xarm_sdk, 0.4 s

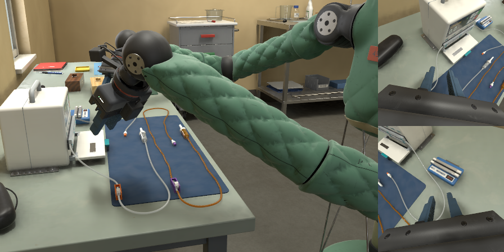R 744 -637 64, 55 30 -78, 48 -88 0, 30. L 924 -139 127, 23 -62 -75, -93 -36 1, 31. Camera 1167 622 387, -48 -81 -32, -86 51 -1
right.set_servo_cartesian([744.3, -637.4, 63.8, -179.9, -38.9, 28.8])
right.set_gripper_position(232)
left.set_servo_cartesian([923.6, -138.9, 127.2, 179.1, -41.2, -68.1])
left.set_gripper_position(236)

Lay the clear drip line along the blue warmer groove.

right.set_servo_cartesian([757.2, -629.9, 29.7, -180.2, -39.0, 29.0])
left.set_servo_cartesian([953.6, -175.5, 82.8, 180.1, -39.0, -66.8])
left.set_gripper_position(213)
